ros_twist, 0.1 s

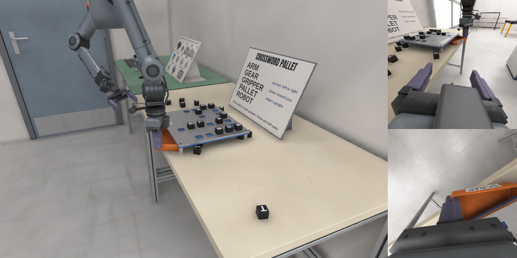R 58 -602 865, -1 -1 -100, 45 89 -1, 2. L 1 -183 894, 34 -92 -18, -93 -31 -18, 94. Base. Camera -97 -1391 1324, 32 84 -45, 93 -36 -2

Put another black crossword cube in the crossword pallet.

right_twist: {linear: {x: -0.060, y: -0.037, z: 0.000}, angular: {x: 0.00, y: 0.00, z: -0.08}}
right_gripper: {position: 0.000}
left_twist: {linear: {x: 0.000, y: 0.000, z: 0.000}, angular: {x: 0.00, y: 0.00, z: 0.00}}
left_gripper: {position: 0.094}
cmd_vel: {linear: {x: 0.000, y: 0.000}, angular: {z: 0.00}}
